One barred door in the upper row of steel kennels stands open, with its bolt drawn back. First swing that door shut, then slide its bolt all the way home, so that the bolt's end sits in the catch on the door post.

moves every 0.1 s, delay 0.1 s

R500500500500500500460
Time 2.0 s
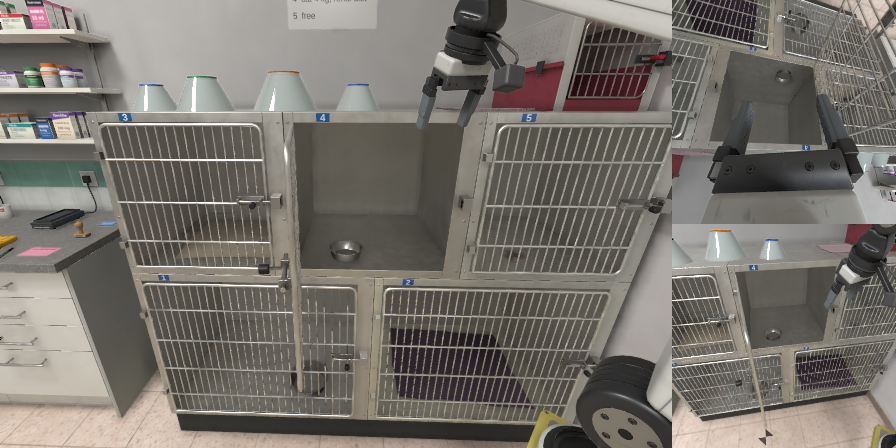C522 R543511378491592538406505466068

R494500500499502503460
R484500499498506507460
R471499499498510510460
R459498499497513511473
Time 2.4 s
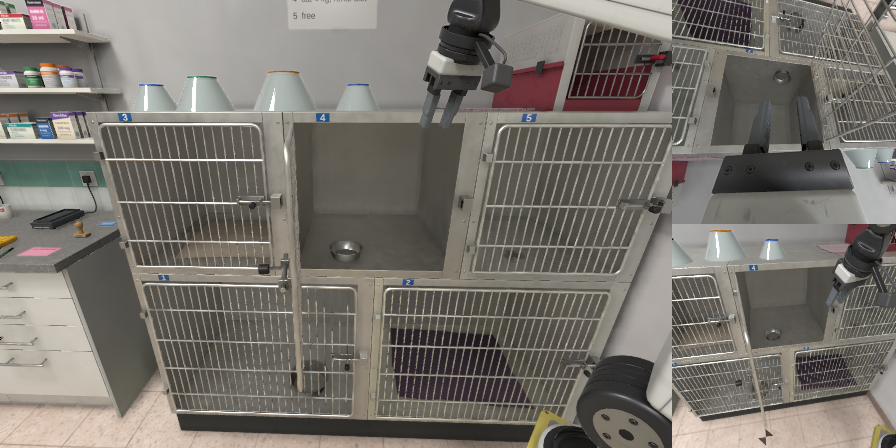C522 R536511378486592537404496474006

R451497499496514512500
R447497499495515512500
R446496499495515511500
R446496499494515511500
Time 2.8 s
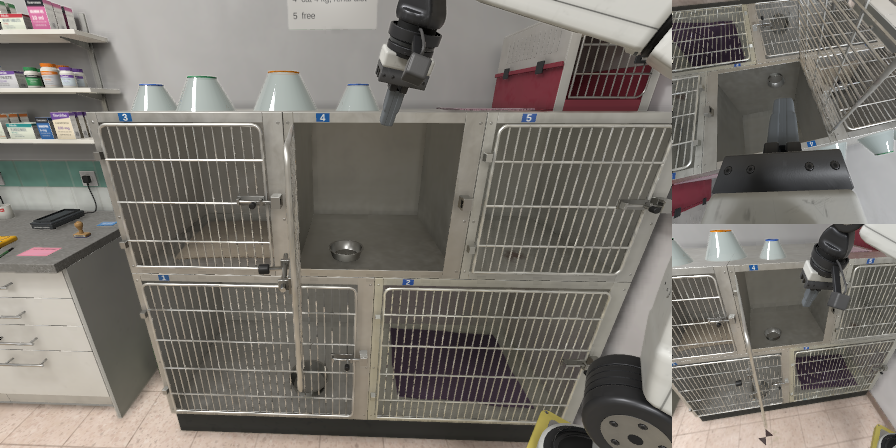C522 R514510377479591535402479496000

R446496499494515511500
R446497498494516510500
R446498498494516509500
R447499498493516509500
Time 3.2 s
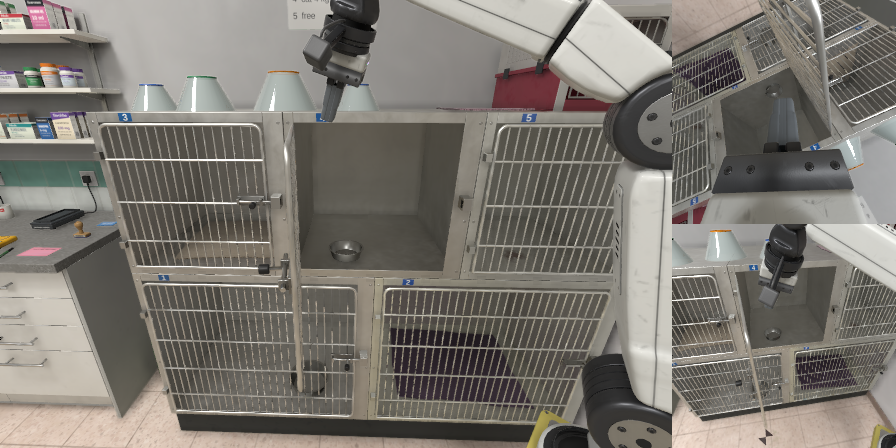C522 R491508376473591532408466521000

R452504499493516509500
R460510499494516509500
R471516500494516508500
R482522501493516508500
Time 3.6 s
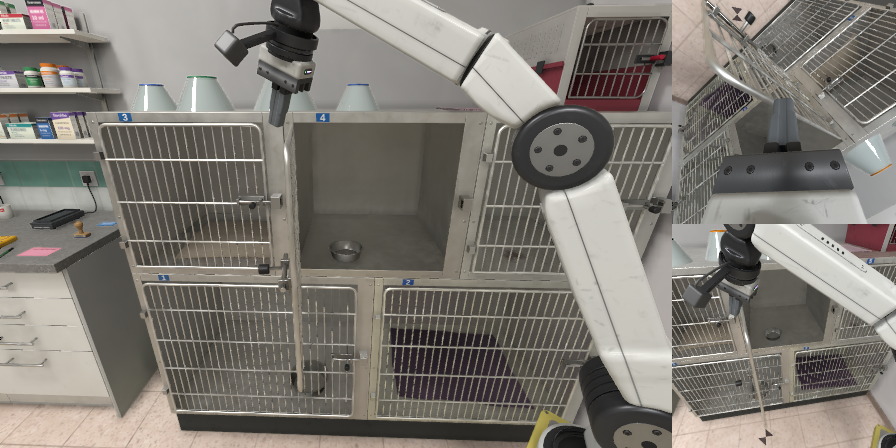C522 R474512376470590530421458545000

R490523502494515507500
R495518502496513505500
R498511502497508503500
hold
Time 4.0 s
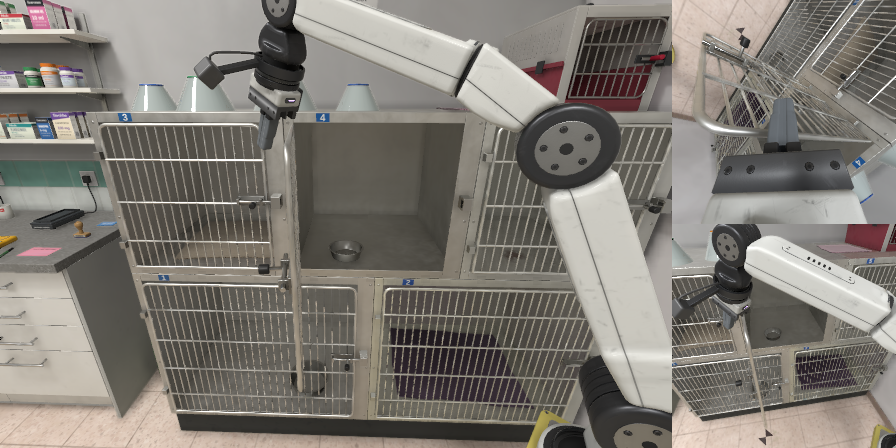C522 R471520376468590530434457561000

R501501500
hold
hold
R506500501499503502500
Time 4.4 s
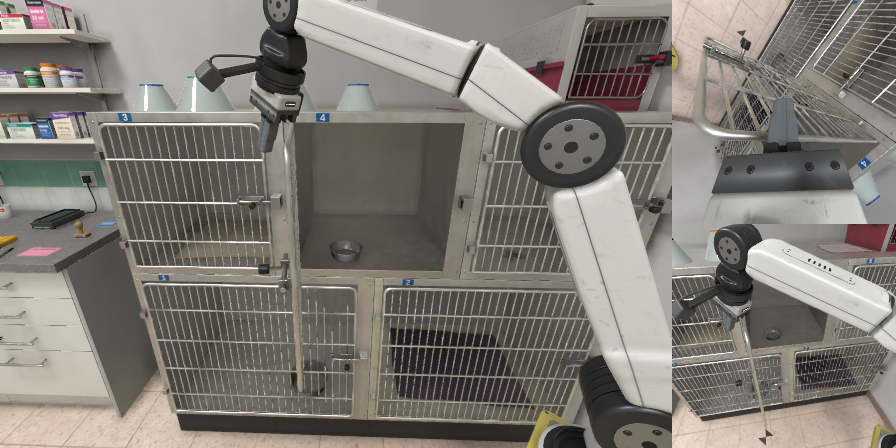C522 R471520376468590529434457562000

R515500502497508504500
R526500503494512505500
R534501504493515505500
R543501506493516506500
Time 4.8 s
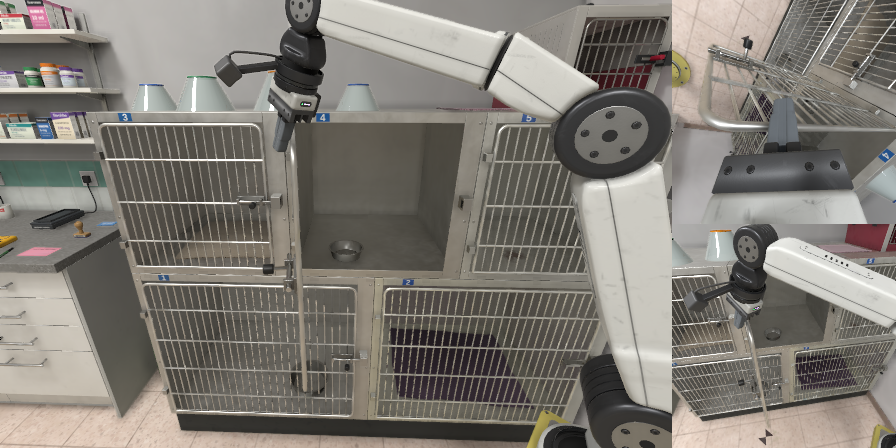C522 R481520378466590528448457574000

R548501509493516506500
R551501512493516505500
R551501514493517505500
R549501516493517505500
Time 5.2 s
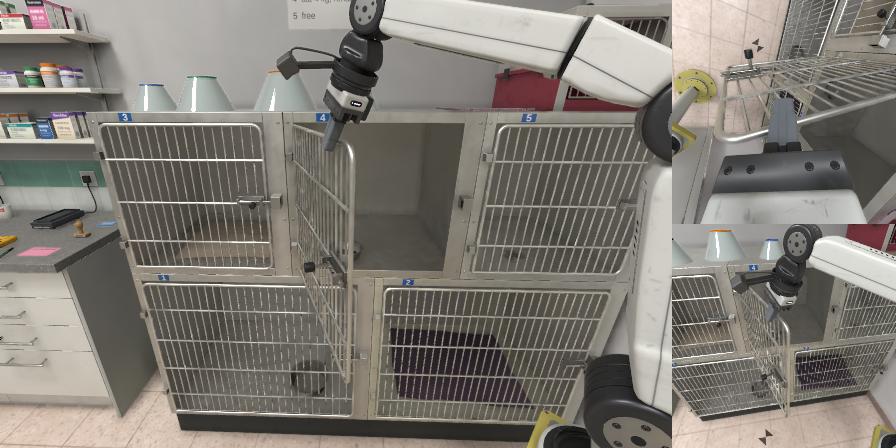C522 R502520383465590527471462588000

R547500518494517505500
R545500520494517504500
R544500522494517504500
R543501525494518504500
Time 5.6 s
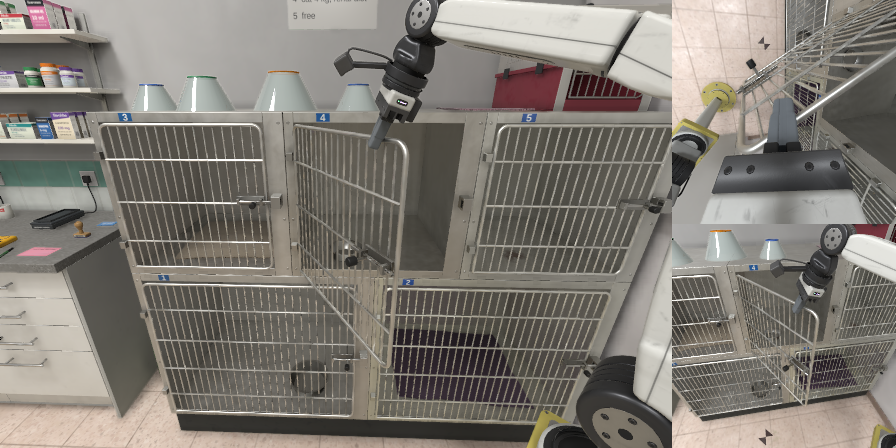C522 R521521391466590527497470595000

R542501527495518504500
R541501529495518505500
R540501531495518505500
R538501533494518505500
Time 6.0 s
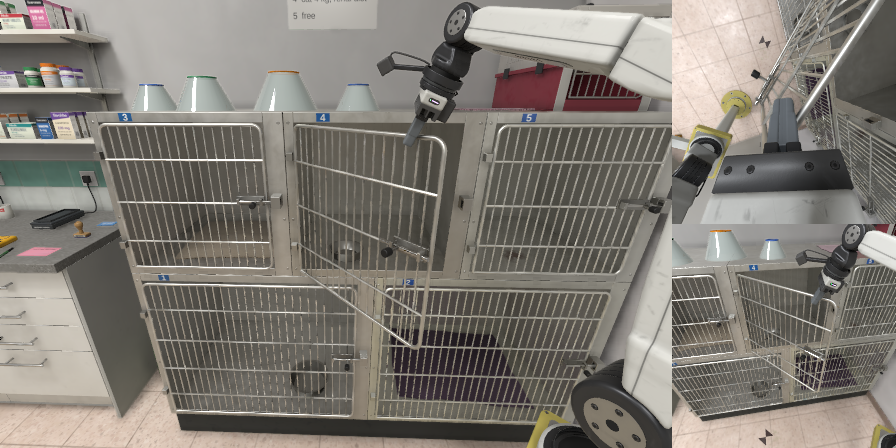C522 R539521403467590529525479594000

R535500533494517505500
R531500533494517505500
R528501531494517505500
R524501529494517505500
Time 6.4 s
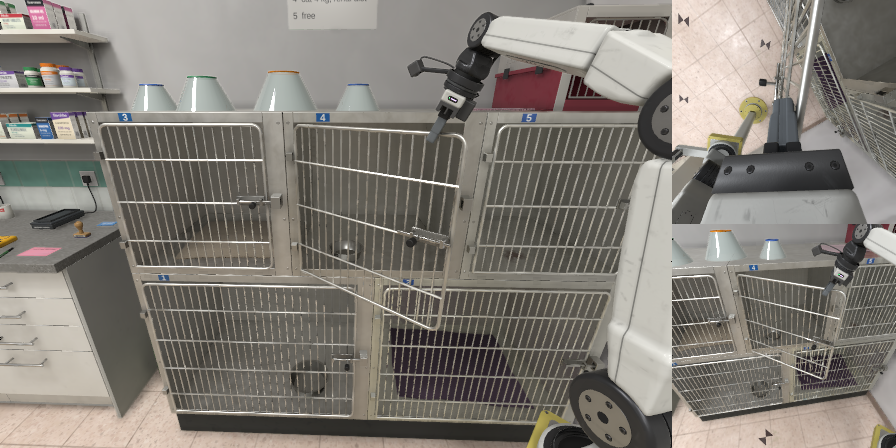C522 R552521417467590529549490586000

R519502525494517505500
R515502522494517506500
R513502519493517506500
R511501517493516505500
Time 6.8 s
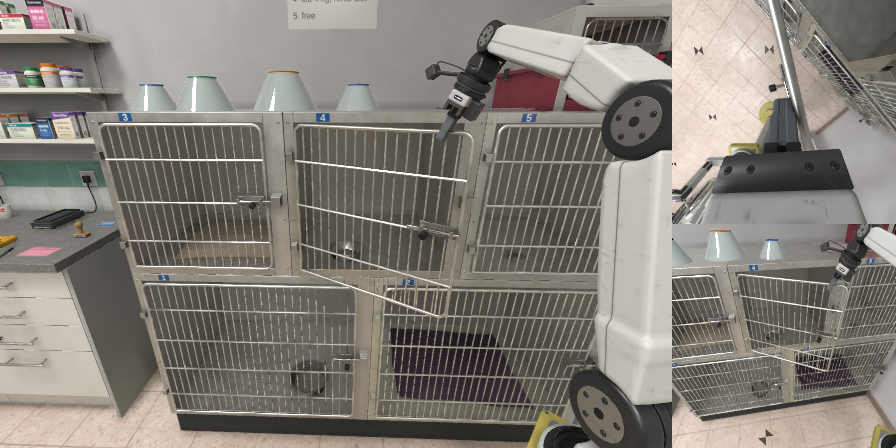C522 R560521427467590529569503572000

R508500515494515505500
R506500511495513504500
R505500509497510504500
R504500506498507502500
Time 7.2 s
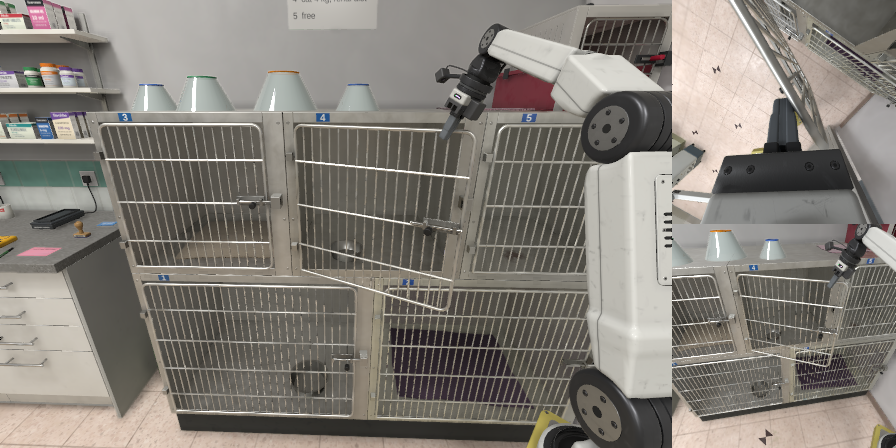C522 R563521432466590528581512557000

R502500502499503501500
R500500500
hold
hold
R498501495499504500500
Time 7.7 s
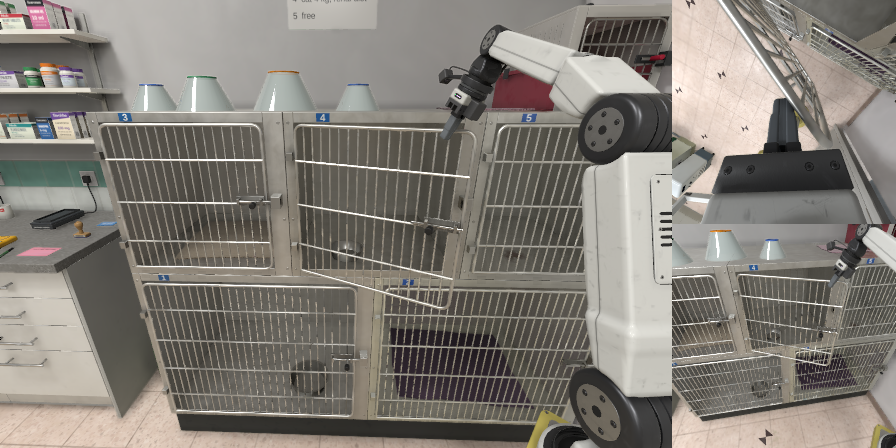C522 R563521433466590528583514554000

R495504489498509500500
R492508484498514500500
R492512481497516500500
R492516482497517500500
